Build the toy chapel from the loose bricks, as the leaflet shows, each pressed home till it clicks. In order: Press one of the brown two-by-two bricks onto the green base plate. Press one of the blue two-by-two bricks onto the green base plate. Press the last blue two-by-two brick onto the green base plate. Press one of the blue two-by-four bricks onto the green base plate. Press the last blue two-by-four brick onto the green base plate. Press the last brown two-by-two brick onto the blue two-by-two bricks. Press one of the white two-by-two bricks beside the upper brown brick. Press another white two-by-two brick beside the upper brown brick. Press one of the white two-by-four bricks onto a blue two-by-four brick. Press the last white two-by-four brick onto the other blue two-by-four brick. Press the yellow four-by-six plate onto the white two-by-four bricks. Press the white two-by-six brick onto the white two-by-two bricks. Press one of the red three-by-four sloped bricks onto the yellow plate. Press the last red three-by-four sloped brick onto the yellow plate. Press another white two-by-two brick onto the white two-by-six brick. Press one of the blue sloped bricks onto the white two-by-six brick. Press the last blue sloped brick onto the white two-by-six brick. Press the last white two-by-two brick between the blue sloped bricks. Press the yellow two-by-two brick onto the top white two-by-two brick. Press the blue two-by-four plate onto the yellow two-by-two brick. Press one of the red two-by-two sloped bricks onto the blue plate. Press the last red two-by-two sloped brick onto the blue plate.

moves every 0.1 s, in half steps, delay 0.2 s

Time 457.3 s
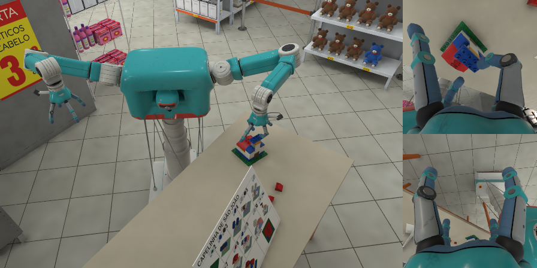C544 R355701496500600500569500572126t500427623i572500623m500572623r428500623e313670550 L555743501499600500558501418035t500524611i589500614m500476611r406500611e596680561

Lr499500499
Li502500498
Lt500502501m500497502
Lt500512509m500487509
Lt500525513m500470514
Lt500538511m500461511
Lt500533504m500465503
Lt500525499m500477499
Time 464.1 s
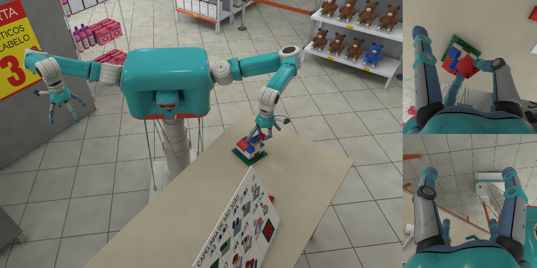C544 R355701496500600500569500572126t500427623i572500623m500572623r428500623e313670550 L560739496500600499545499411025t500518622i584500618m500480622r416500618e596681557

L494508517
L499512506500496500500t500476485r500500499
hold
Lr500500499
Lr504500502
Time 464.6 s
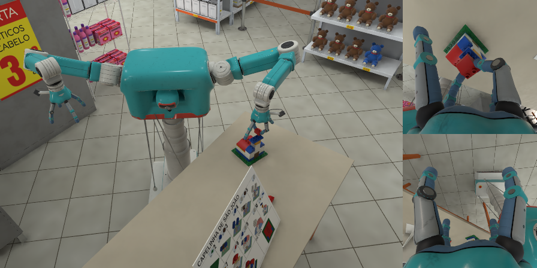C544 R355701496500600500569500572126t500427623i572500623m500572623r428500623e313670550 L558740503500600500558500418025t500518622i584500618m500480622r419500620e595679564

L500498500r506500503
L500500500
L501508498502502501500
L504514498503502502500
L504518498503500502500
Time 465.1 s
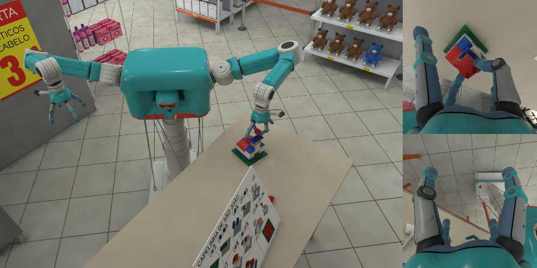C544 R355701496500600500569500572126t500427623i572500623m500572623r428500623e312670550 L558741503500600500558500418025t500518622i584500618m500480622r424500622e595679564

L500516500
L497510501
L498506499
L503502499
L504500500
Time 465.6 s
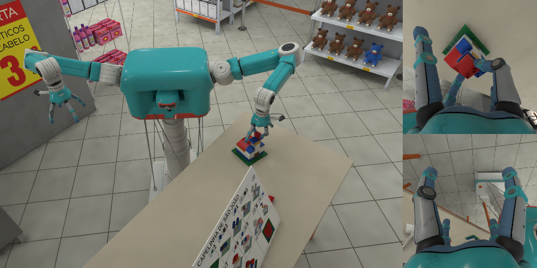C544 R355701496500600500569500572126t500427623i572500623m500572623r428500623e313670550 L558745502499600502557502418025t500518622i584500618m500480622r424500622e596680562

L502500504
L500500504
L498502503
L499506502
L499510502
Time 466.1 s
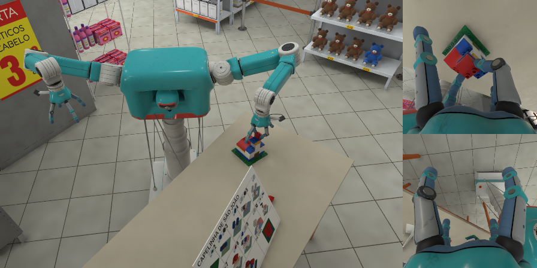C544 R355701495500600500569500572126t500427623i572500623m500572623r428500623e312670550 L558746502499600502557502418025t500518622i584500618m500480622r424500622e596680563

L499514502503500499500
L499516502
L501518503
hold
hold
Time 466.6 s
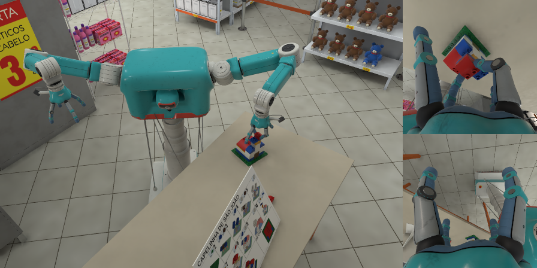C544 R355701496500600500569500572126t500427623i572500623m500572623r428500623e312670550 L558747502500600502558502418024t500518622i584500618m500480622r424500622e596681562

hold
L499508502t500487493m500521490
L501502503500500500500t500501500m500501500
L502498501t500501500m500499500
L502496501t500502500m500498500
L502494501t500502500m500498500
L500492500
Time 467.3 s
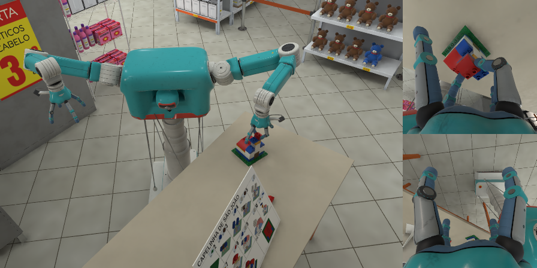C544 R355701496500600500569500572126t500427623i572500623m500572623r428500623e313670550 L558747502500600502558502418028t500520622i584500618m500478623r424500622e596680562

L500484500
L498476499
L500458488498508499500t500501500i502500498r496500498
L502448473498516499500t500505500i505500496m500496500r489500494
L504454451497526498500t500506500i507500495r488500493
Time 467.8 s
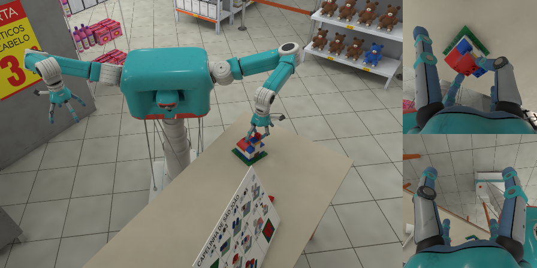C544 R355701495500600500569500572126t500427623i572500623m500572623r428500623e313670550 L558744502500600502558502418032t500522622i584500618m500476623r424500622e596680562

L505470430497536498500t500505501r489500493
L505490414494546499500i511500491r490500493e492516432
L507508406492550498500i507500494m500499500r492500494e488522427
L508528402490552497500i506500495m500499500r494500495e487530429
L508548402491552499500r496500497
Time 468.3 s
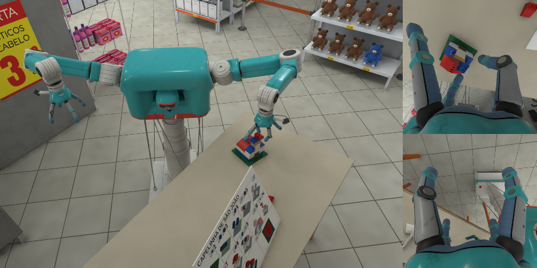C544 R355701495500600500569500572126t500427623i572500623m500572623r428500623e313670550 L560735487501600498533498406042t500528623i590500614m500473623r411500614e595683551

L508566402491554499500i505500495r497500498
L508580402491554499500i503500498
L508586405492552502500
L508584405492552502500
L508576414492546502500
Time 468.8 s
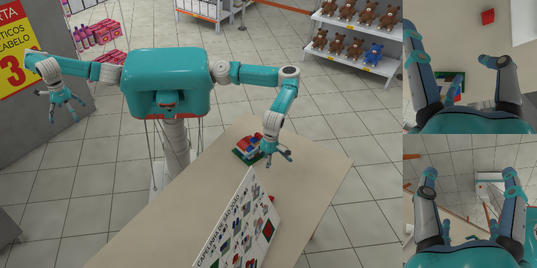C544 R355701495500600500569500572126t500427623i572500623m500572623r428500623e312670550 L562749460499600491485491402043t500528623i595500610m500472623r403500608e590694532

L507566427493540500500
L504544451495528501500
L501524471497518501500
L501508487497508501500
hold
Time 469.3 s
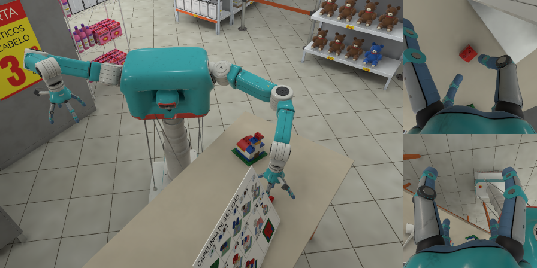C544 R355701495500600500569500572126t500427623i572500623m500572623r428500623e312670550 L564768439492599487449485415043t500528623i596500609m500472623r404500608e581707517

hold
hold
L501506503
L501516503
L499528502500502500500
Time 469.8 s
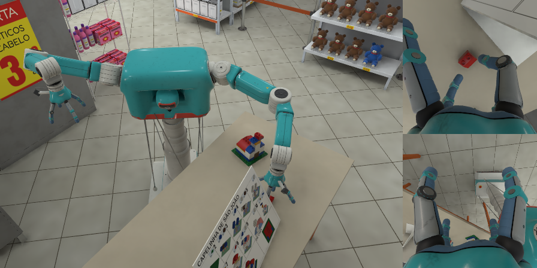C544 R355701495500600500569500572126t500427623i572500623m500572623r428500623e312670550 L564770437491599487446484417043t500528623i596500608m500472623r404500608e580708515

L500532500
L500526500
L499518502t500496500m500504500
L501510503t500495500
L502504501t500495500m500504500
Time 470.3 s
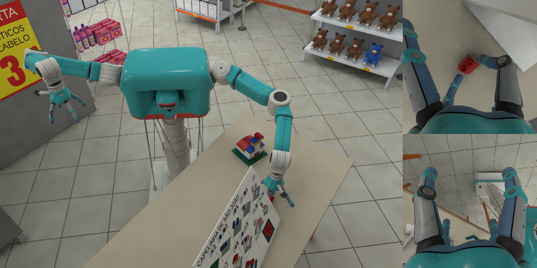C544 R355701495500600500569500572126t500427623i572500623m500572623r428500623e312670550 L564777437491599487446484418043t500528623i596500608m500472623r404500608e579711515

L500500500t500496500m500504500
Lt500497499m500504499
Lt500489495i497500503m500515494r502500502
L501496503t500498499i500500501m500502499r501500500
L502496508t500493498i497500502m500509497r501500501
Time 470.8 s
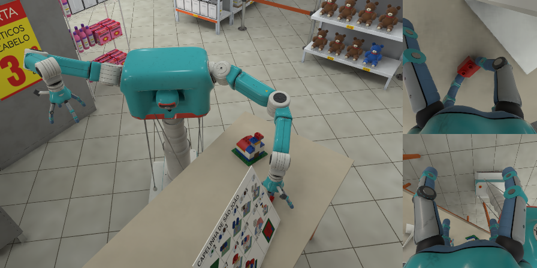C544 R355701495500600500569500572126t500427623i572500623m500572623r428500623e312670550 L564779437491599487446484418032t500522623i596500608m500476623r404500608e579712515

L507496516t500488495i496500503m500517492r503500503
L512498526t500485493i495500504m500521489r505500504
L517498534t500487494i496500503m500519491r506500505
L515498530t500488495i497500502m500517492r506500504
L509496520t500490495i498500501m500516493r505500504
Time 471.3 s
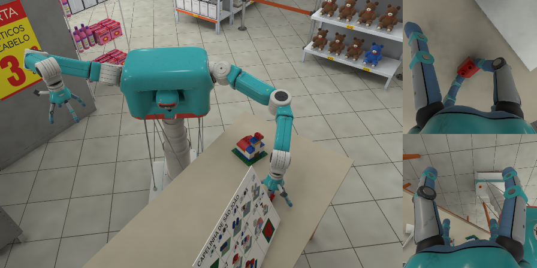C544 R355701495500600500569500572126t500427623i572500623m500572623r428500623e312670550 L565779440491599487446484418026t500519622i589500614m500479622r408500612e581712518

L503496511t500490496m500515494r504500503
Lt500491496i501500499m500513495r505500503
Lt500492497r502500501
L500498500t500493497i503500498m500512495
Lt500495498i503500498m500508497r501500500
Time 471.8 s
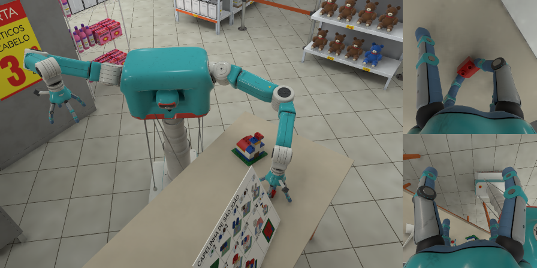C544 R355701495500600500569500572126t500427623i572500623m500572623r428500623e312670550 L567779445491599487446484418027t500519622i582500619m500479622r415500618e585710522

Lt500498499i501500499m500503499r500500501
Lt500501500m500499500
Lt500502500i501500500m500498500
L499496502t500502500m500497500
L501494503
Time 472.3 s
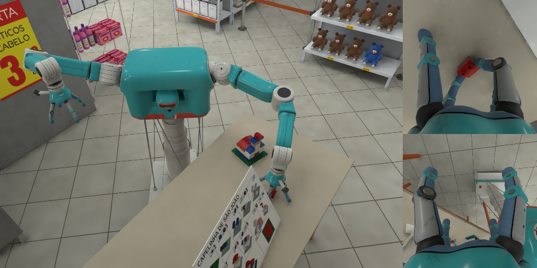C544 R355701495500600500569500572126t500427623i572500623m500572623r428500623e312670550 L567779445491599487446484417029t500520623i579500621m500478623r417500618e585711522

L502490501501500498500t500502500i504500497r498500498
L501478498508500495500t500503500i509500494r492500495
L502464497515500490500t500506500i509500494m500497500r491500494
L502456497517498487500i509500493m500496500r490500493
L501456498516498489500i506500495r493500494
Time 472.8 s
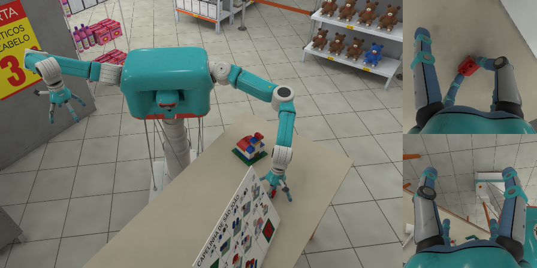C544 R355701496500600500569500572126t500427623i572500623m500572623r428500623e312670550 L568777445493599489446487417035t500524623i584500618m500475623r415500617e584710520

L500472500510500495500
L502488501r497500497
Li504500497r498500498
hold
L500500500
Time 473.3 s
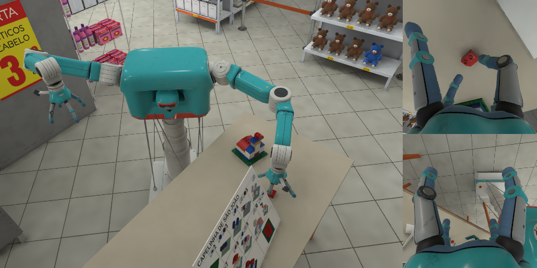C544 R355701495500600500569500572126t500427623i572500623m500572623r428500623e312670550 L568769444500600500445500416044t500528623i590500614m500471623r407500611e580706515

L501510503498502499500i503500497r498500498
L501520503i503500497
L502526504501502498500i503500497r498500498
L500530500i502500498r496500496
L500526500
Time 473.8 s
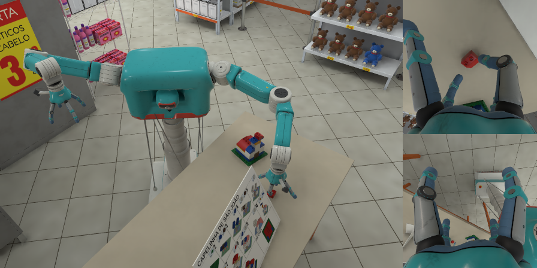C544 R355701495500600500569500572126t500427623i572500623m500572623r428500623e312670550 L568772444500600500445500417044t500528623i593500611m500471623r408500612e580707515

L501518503t500496500i503500497m500503500
L501510503m500504500
L499504502t500496500i504500496
Lt500496500m500504500
Lt500496500m500504500
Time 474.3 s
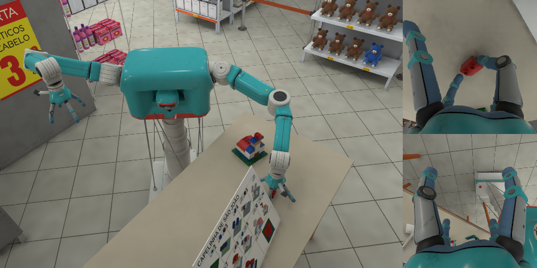C544 R355701495500600500569500572126t500427623i572500623m500572623r428500623e312670550 L569778444500600500444500417039t500526623i592500612m500473623r408500612e579710515

Lt500496500m500504500
L500494500t500496500m500504500
L499486502t500496500m500504500
L499474506499498502500t500495498m500508497
L496452519499488502500t500485492i501500499m500523488r498500498
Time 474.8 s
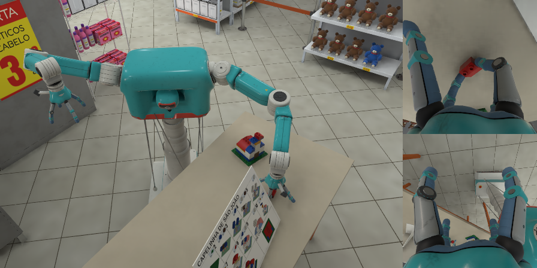C544 R355701495500600500569500572126t500427623i572500623m500572623r428500623e312670550 L569778444501600500444500417030t500521623i592500612m500478623r408500612e579711515

L490432536500478500500t500477485i499500501m500534477r501500501
L485416559500464500500t500475483i496500503m500535474r503500503
L481408577500452500500t500475484i496500503m500536475r504500503
L476402590500444500500i496500503r504500503e541436571
L474404597500440500500t500476485i496500503r504500502e534434572
